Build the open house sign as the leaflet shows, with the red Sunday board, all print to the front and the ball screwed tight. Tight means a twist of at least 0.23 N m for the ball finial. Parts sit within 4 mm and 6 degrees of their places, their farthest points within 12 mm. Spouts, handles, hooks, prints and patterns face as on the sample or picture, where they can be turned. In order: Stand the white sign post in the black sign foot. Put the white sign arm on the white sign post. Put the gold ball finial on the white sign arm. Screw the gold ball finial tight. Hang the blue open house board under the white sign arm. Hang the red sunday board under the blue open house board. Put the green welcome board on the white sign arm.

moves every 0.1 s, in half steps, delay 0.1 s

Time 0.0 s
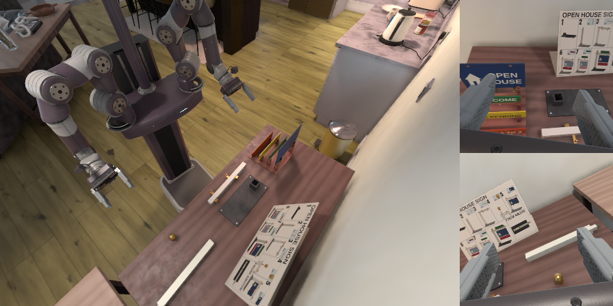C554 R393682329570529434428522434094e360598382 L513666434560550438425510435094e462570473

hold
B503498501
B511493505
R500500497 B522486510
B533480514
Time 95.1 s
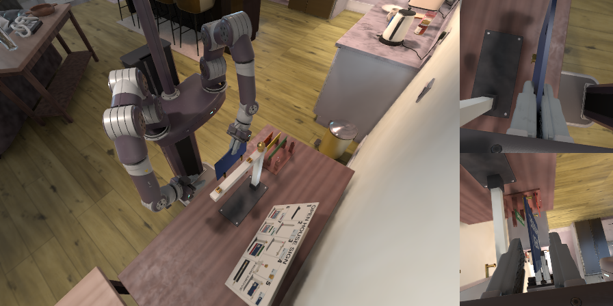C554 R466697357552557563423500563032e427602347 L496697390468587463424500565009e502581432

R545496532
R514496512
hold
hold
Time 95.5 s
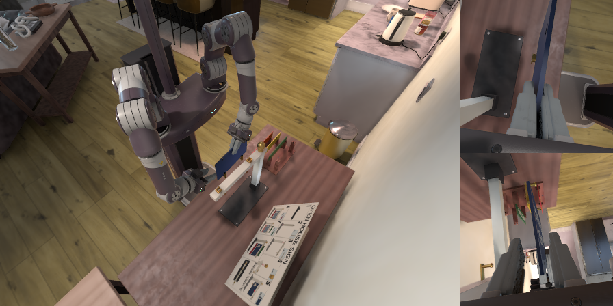C554 R474697363552557563423500564032e434600351 L496697390468587463424500565009e502581433

hold
hold
L502498503
hold
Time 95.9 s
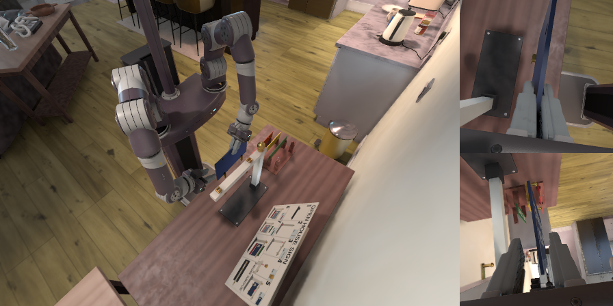C554 R474697363552557563423500564032e434600351 L496697390468587463424500565009e502581432

L501498502
hold
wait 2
R517518520502500499500
R535536539e529534507 Le502500499
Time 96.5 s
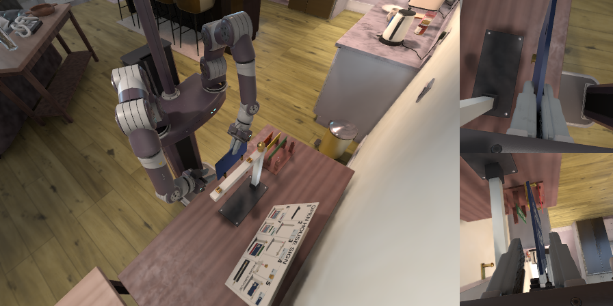C554 R474697363552557563423500564032e434600351 L497697390468587463424500565009e502581432

R538540544
R533534540499500498500
R526526533
R519520528
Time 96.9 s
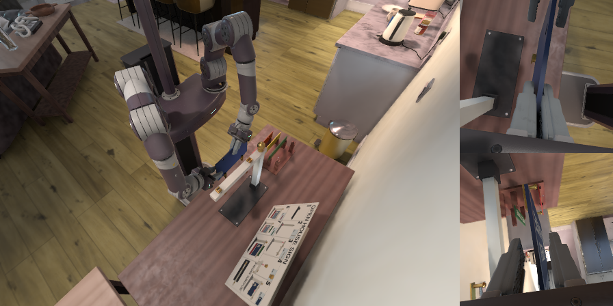C554 R482705371553556564423500563032e440607353 L497697390468587463424500565009e502581432

R510510518500500500500
hold
hold
hold
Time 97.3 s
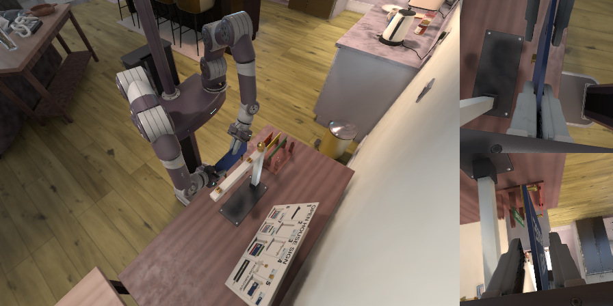C554 R484708374553556564423500563032e443609354 L497697390468587463424500565009e502581432

hold
R498500501500500500468
hold
hold
hold
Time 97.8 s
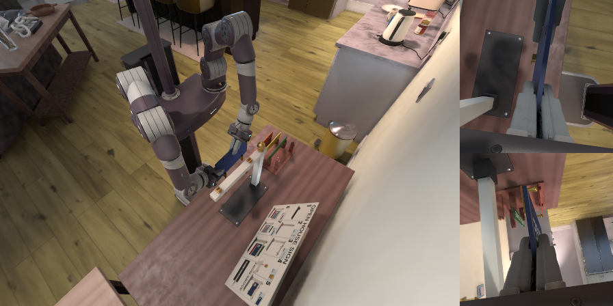C554 R484708374553556564423500563009e443610353 L497697390468587463424500565009e502581432

R500498503
hold
hold
L498500501500500500521
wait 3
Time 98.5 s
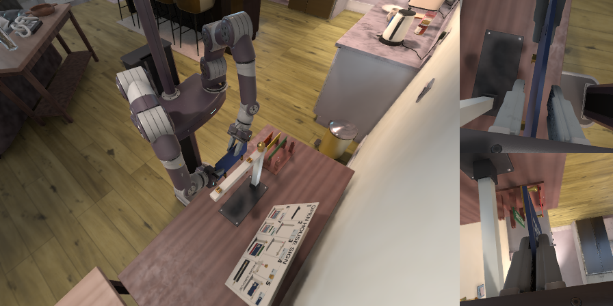C554 R484708374552556564423500563009e443610354 L497697390468587463424499565030e502581432

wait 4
L497498502
hold
hold
hold
L500450503
L500408503501496502500
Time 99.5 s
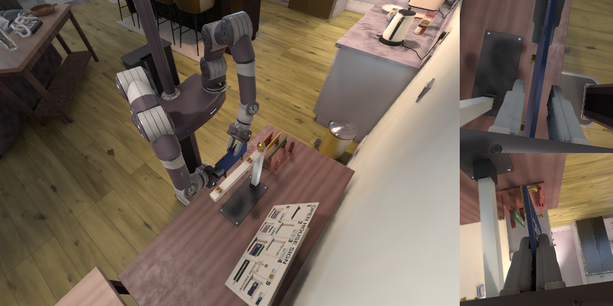C554 R484708374553556564423500563009e443610354 L496697390468587463424500565030e502581432

L499418508506486508500
R498498497 L500450510512476514500
R490500465500502500500 L502476510514472517500
R481504430500504500500 L504492509515470519500
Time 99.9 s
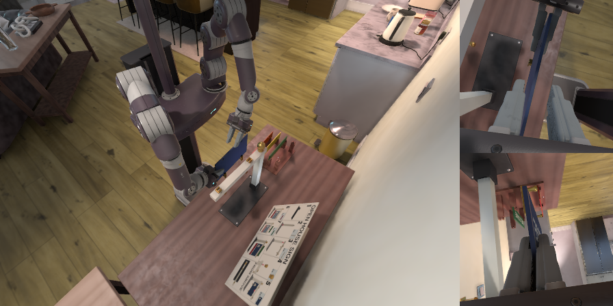C554 R484708374553556564423500563009e443610353 L497681391468587464418493556030e497570441

R476508417500506500500 L503496508515470519500
R475508415 L501496509514470517500
R474506418500504500500 L501496512514470517500
R482506422500504500500 L501496512514470517500
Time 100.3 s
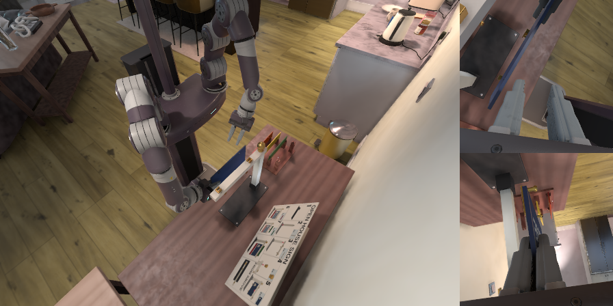C554 R480710357554556563424500566009e438614345 L498680392464587466409475534030e499570441

R505504438 L502498513516470516500
R524500457498502501500 L501498512516470516500
R521498478 L502496510514470517500
L504496512514470517500
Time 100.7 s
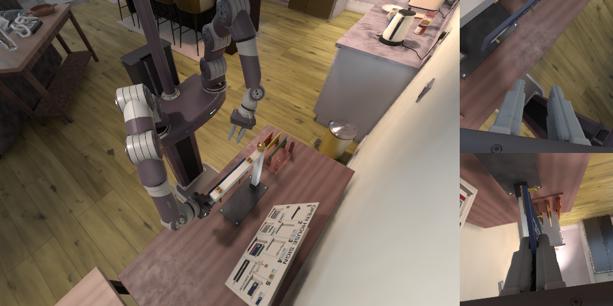C554 R480711342555556562426499567009e436619339 L498679394461586467408461508030e500570442

L502496513514470517500
L501496512514470517500
L502496510514470517500
L502498510515470519500
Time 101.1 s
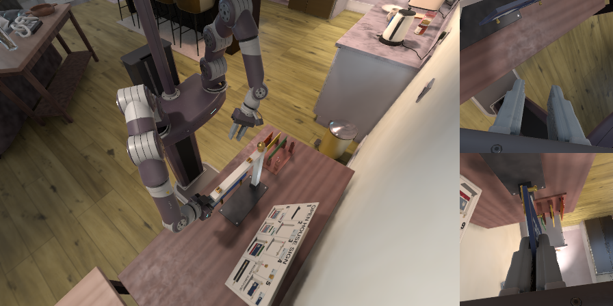C554 R481711341555557561426500567009e437619339 L499679396457584467415450482030e502570442

L502498510514470517500
L502496510514470517500
L501496512514470517500
L502496510516470516500
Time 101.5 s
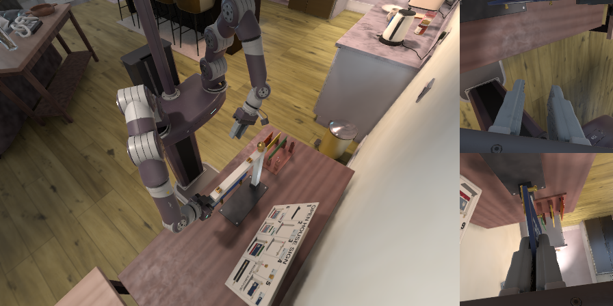C554 R481711341555557561426500567009e437619339 L499678398454582467430443457030e504570443

L502496510516470516500
L502496510514470517500
L502496510514470517500
L502498510514470517500
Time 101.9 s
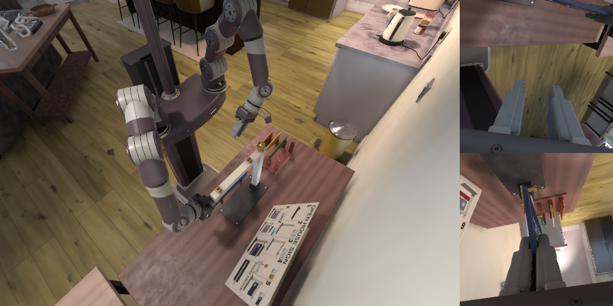C554 R481711341555557561426500567009e437619339 L500678400451580465450442435030e505570444

L502498510514470517500
L502496510514470517500
L502496510514470517500
L502496510514470517500
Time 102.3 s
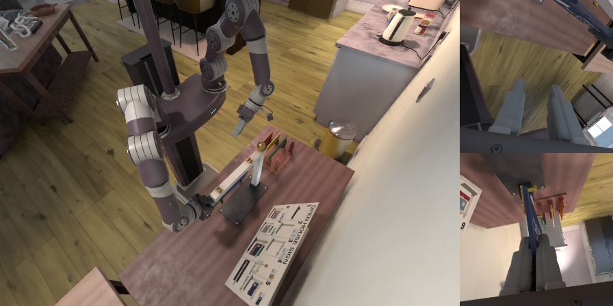C554 R481711341555557561426500567009e437619339 L501677402450578463475445420030e507570445

L501496509514470517500
L503496508516470516500
L504496509516472516500
L502496510514472517500
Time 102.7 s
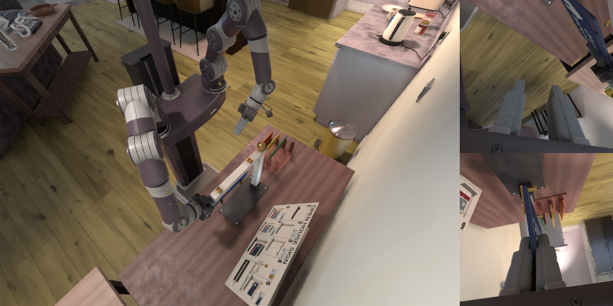C554 R481711341555557561426500567009e437619339 L501677403449576460502454411030e508570446

L502496510514470517500
L504498509514470517500e509498503
L501500509509476513500
L499502508505486507500
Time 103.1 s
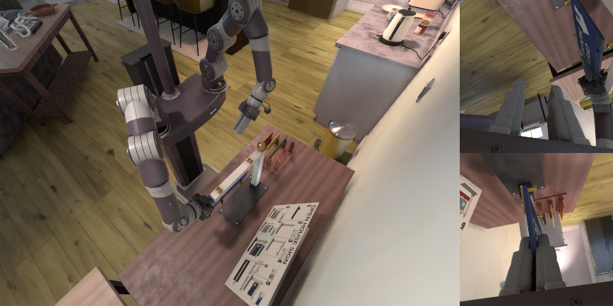C554 R481711341555557561426500567009e437619339 L502676405449574456528466410030e510570448

hold
hold
hold
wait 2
R498496501
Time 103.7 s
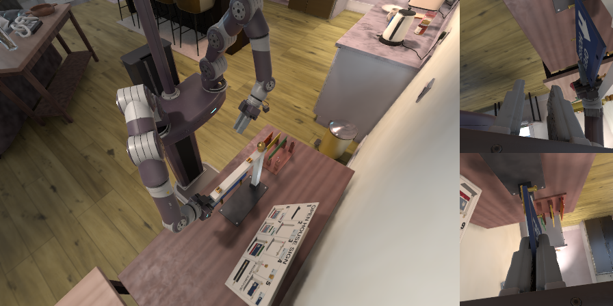C554 R481711341555557561426500567009e437619338 L502676405449573455534469411030e510570448

hold
hold
R500498500
R505498497500500497500
R511498492
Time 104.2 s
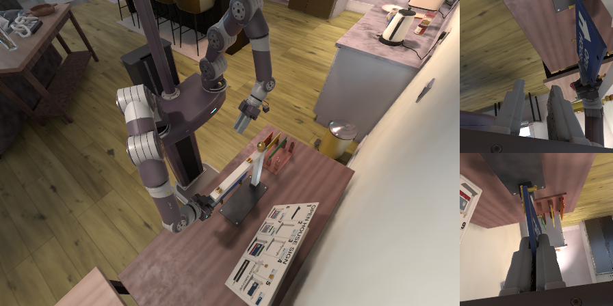C554 R481711341555556561426500567009e437619338 L502676406449573455534469411030e510570448

R515498490
R513498491
R513498491
R513498491
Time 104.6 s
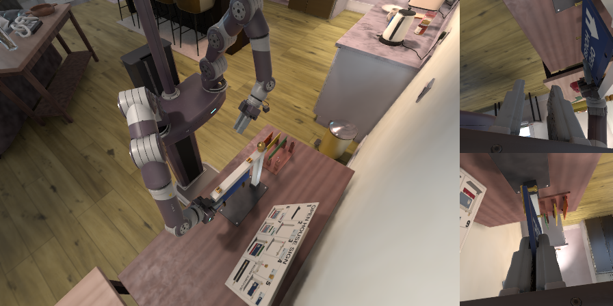C554 R484711338556556561426500567009e438620338 L502676405449573455534469411030e510570448

R510500493
R507502495
R502502499
R498500501
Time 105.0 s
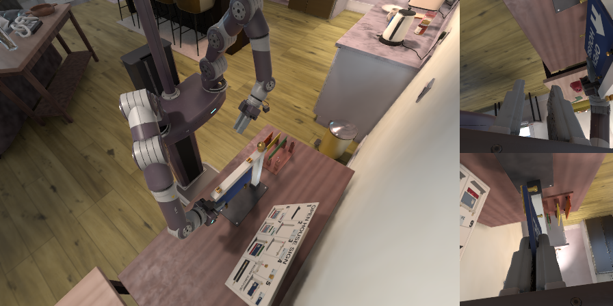C554 R486712336556556561426500567009e439622337 L502676405449573455534469411030e510570448

hold
hold
R500498503500500500527
hold
hold
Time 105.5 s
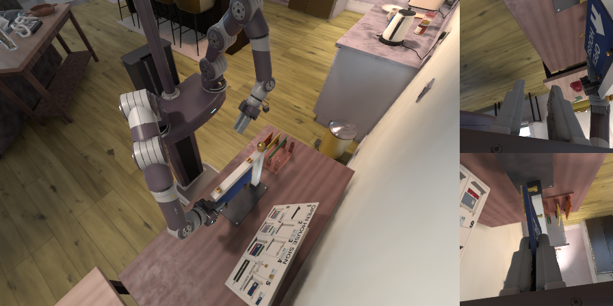C554 R486712336556556561426500567010e439622337 L502676406449573455534469411030e510570448

hold
hold
hold
hold
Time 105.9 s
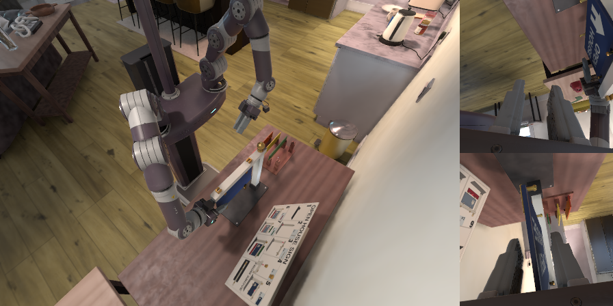C554 R486712336556556561426500567036e439622337 L502676405449573455534469411030e510570448

hold
R467492467 L503518529498530487500
R435488435 L507534556496560473500
R423484432 L510540564495570469500
R423486449 L513540564495570469500
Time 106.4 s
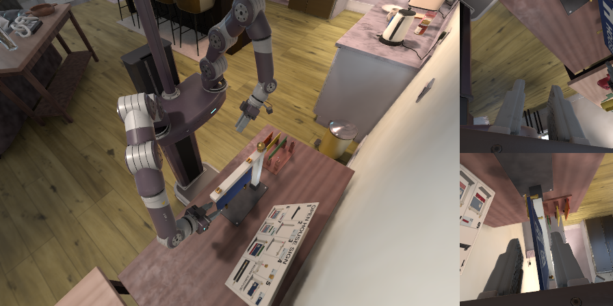C554 R477710327556556561426500567036e434624333 L503681413448579468504465407030e512571447

R440510508 L516538562495570469500
R461538566500498500500 L520536560497572471500
R478550594 L523534554495574472500
R493548598 L526532548492574474500
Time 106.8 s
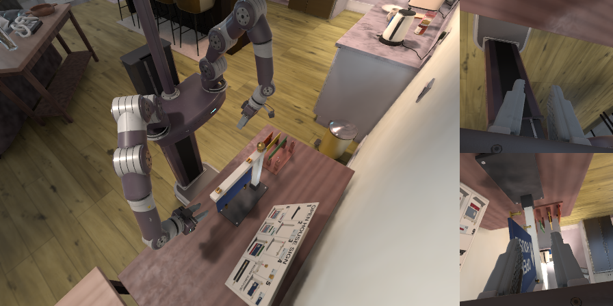C554 R466715332556556561426501567036e427625332 L507690426456589491448466422030e514573446

R514542597 L529528541491574477500
R532532595500498500500 L531526534492574479500
R551524591 L534524528491574480500
R563518587498498501500 L535520522490574482500
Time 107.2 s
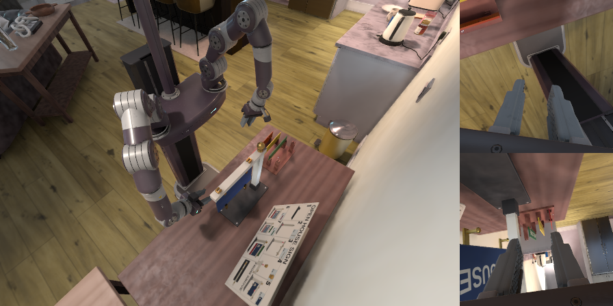C554 R470724353556555562425501566036e431626337 L514696433470595505410474466030e515575444

R568516584e563508544 L534516518490574482500e501504494
R568516584500498500500 L534516513489574484500
R566518584 L533514509490574485500
R566522584 L533512502490574485500
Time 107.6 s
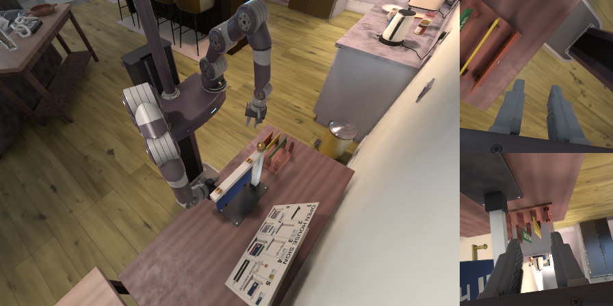C554 R485728372554556563424500565036e444628346 L522700436486599509404485523030e515576443

R564526585 L533510494488574486500
R562528586 L531506493486574488500
R561530584 L529504489486572488500
R559534585500500500500 L525504487486572488500
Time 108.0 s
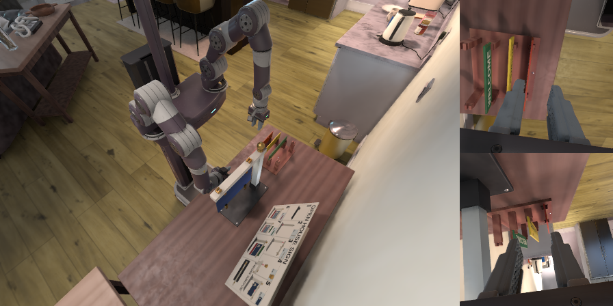C554 R499735391553556563424500565036e459633358 L530703435500600503432498573030e516577443

R557534585 L520504483486574488500
R555536586500500497500 L518502480485574489500
R555538586500500497500 L511500478485572489500
R557536585 L503498476485574489500
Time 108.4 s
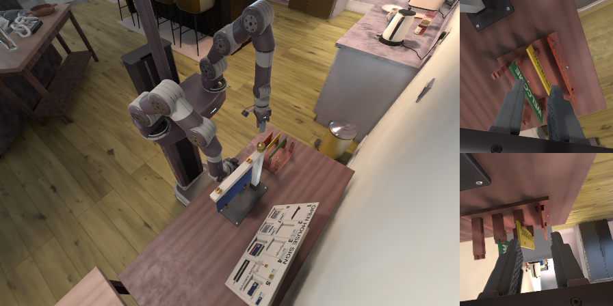C554 R512744410553557563423500564036e470642374 L534704431507599490482512598030e520578443

R551536574 L496496476483574490500
R544536560 L488496476483572490500
R526520533 L484496474483572490500
L482496474483572490500
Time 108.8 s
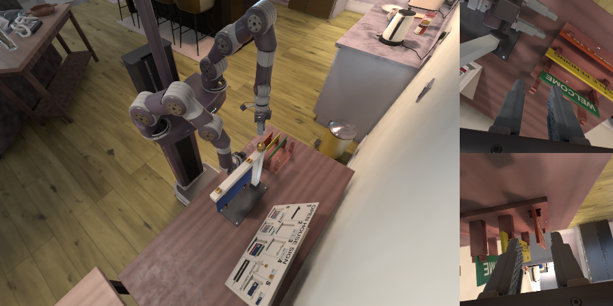C554 R522752424553557563423500564036e476652388 L533703425504596473539523589030e522579445

L481496477482572491500
R498498501 L481494479480572489500
L481492484479572488500
L481492487478572489500
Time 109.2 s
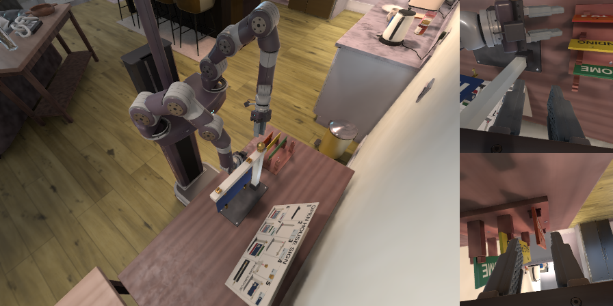C554 R522752425553556563423500564036e476653390 L530702420493591460582528550030e525580447

L480490489475570488500
L481490494474570487500
L480490502472570488500
L477488509472568491500
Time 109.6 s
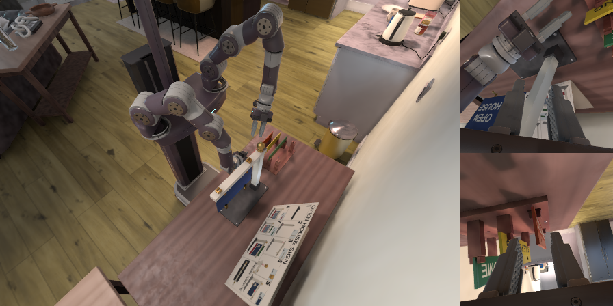C554 R522752425553556563423500564036e476653390 L526700418476584451597524494030e530583450

L473488517472568491500
L468488525472568491500
L466488528470568492500
L469490529473564492500
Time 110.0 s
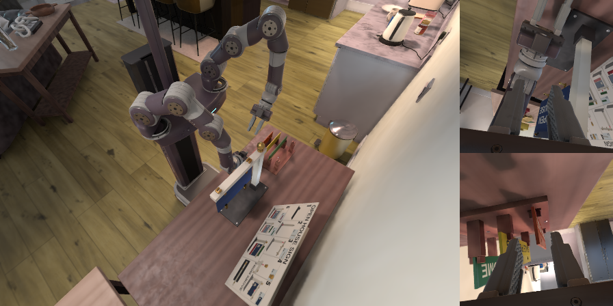C554 R522752425553556563423500564036e476653390 L520698423455575451581510442030e534586454

L481494518482540495500
hold
hold
hold
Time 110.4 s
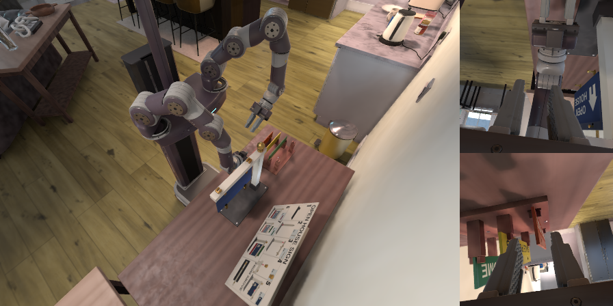C554 R522752425553556563423500564036e476653390 L517697426446571455564500423030e536588456

hold
hold
R498498497 L495498496
hold
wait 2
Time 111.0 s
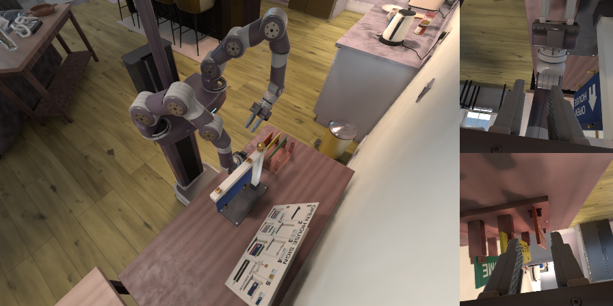C554 R522752424553556563423500564036e476653389 L517697425446571455564500423030e536588455

hold
R514518524500498500494
R531534544
R531534542
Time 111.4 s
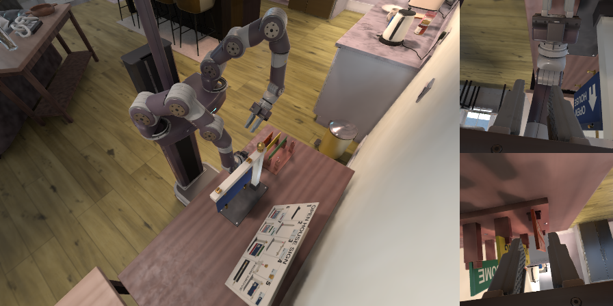C554 R525755428552556564423500563030e477655391 L517697425446571455564500423030e536588455

R523526530e496534525
R510512515
hold
hold
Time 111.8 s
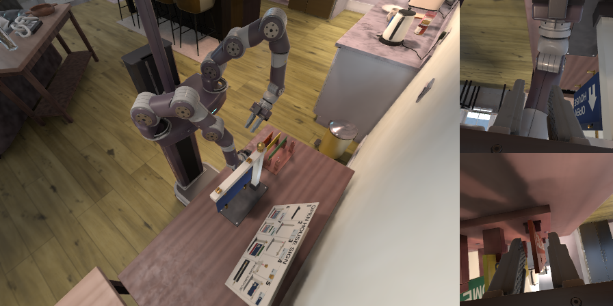C554 R529760434552556564423500564030e477662397 L517697425446571455564500423030e536588456

hold
R498500501500498500470
hold
hold
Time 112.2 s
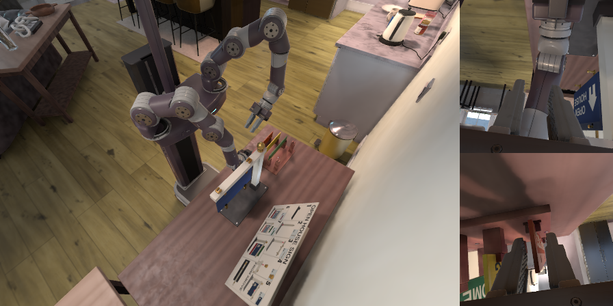C554 R529760434552556564422500563010e477662397 L517697425446571455564500423030e536588456

hold
R499494498
R499480498
R498464501
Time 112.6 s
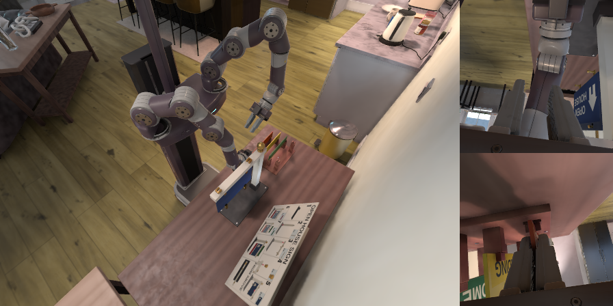C554 R529760433552557564422500563008e477662397 L517697425446571455564500423030e536588456

R498444501
R498436501
R498456501500500500500
hold
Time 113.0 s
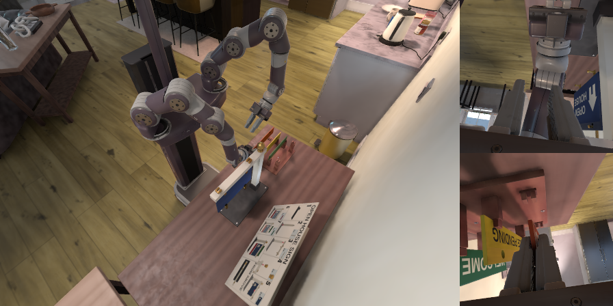C554 R529748433552557564423500563008e478651397 L517697425446571455564500423030e536588456

R497498500
hold
R494498495
R469498466
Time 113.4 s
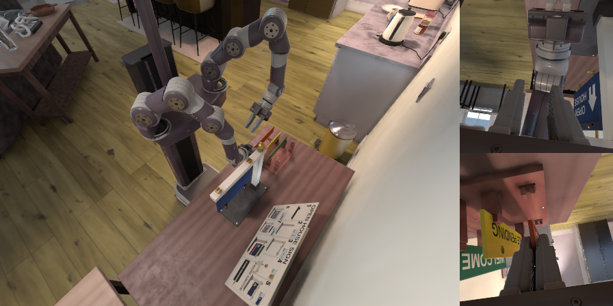C554 R529748433552557564422500563008e478649397 L517697425446571455564500423030e536588456

R444498434
R435498421
R434500419500502500500
R432500420
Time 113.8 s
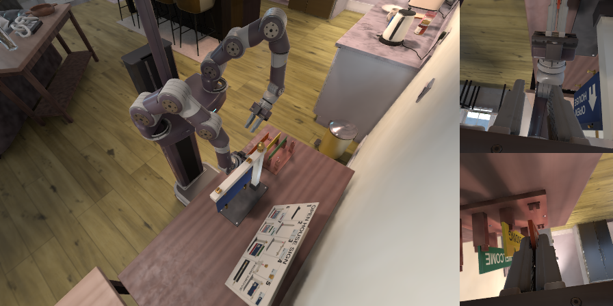C554 R518748419552557564423500563008e475647387 L517697425446571455564500423030e536588455

R431500422
R432500423
R430498424500502500500
R427496427
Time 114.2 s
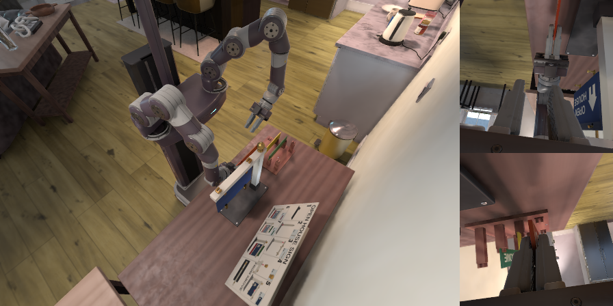C554 R503748402553557563423500564008e467647370 L517697425446571455564500423030e536588456

R424494429
R422492430
R421490433500500503500e428490443
R424488433
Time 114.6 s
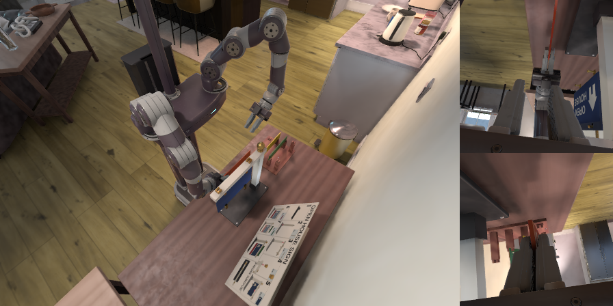C554 R487746386554556563424500565008e454645354 L517697425446571455564500423030e536588456

R430486427
R446482418500502500500
R463478409 L498498501
R484476404500502503500
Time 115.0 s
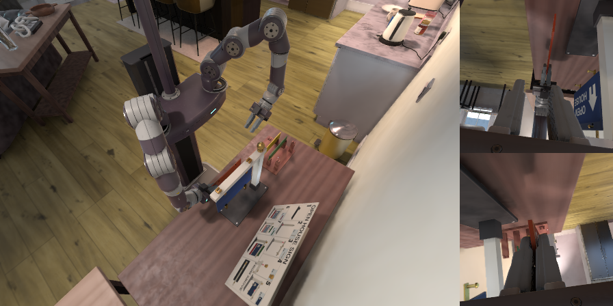C554 R474743368554557562425500566008e439642343 L517697425446571455564500423030e536588456

R499474401
R510474405498502501500
R514478412
R525486431500502500500
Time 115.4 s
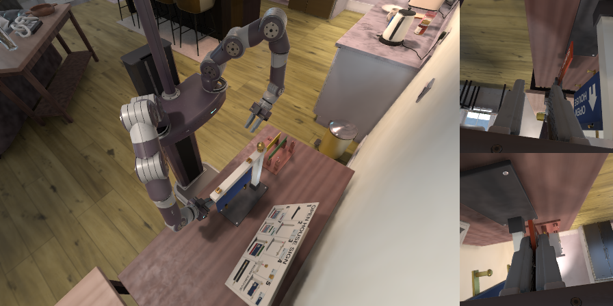C554 R474737347554558561426499567008e435639336 L517697425446571455564500423030e536588456

R532492455
R524496478
hold
hold
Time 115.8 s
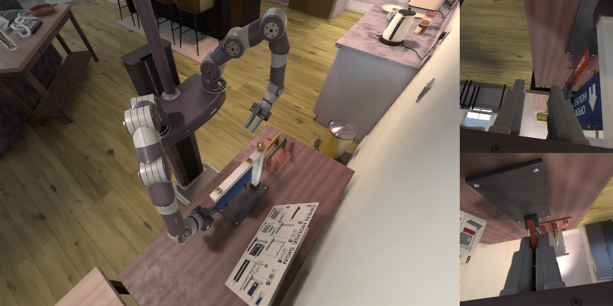C554 R479736338554558561426499567008e437642333 L517697425446571455564500423030e536588456

hold
hold
hold
hold
R501498504
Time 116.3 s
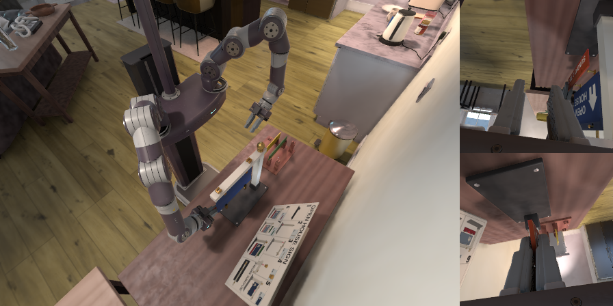C554 R479736338555558561426499567008e437642333 L517697425446571455564500423030e536588456

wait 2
R498498501
hold
R502498499502500499500
R507498495503500498500
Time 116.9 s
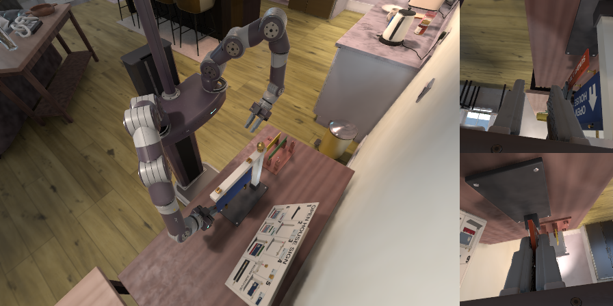C554 R479736339555558561426499567008e437642333 L517697425446571455564500423030e536588456

R511498492503500498500
R516496489
R517498486
R517498486
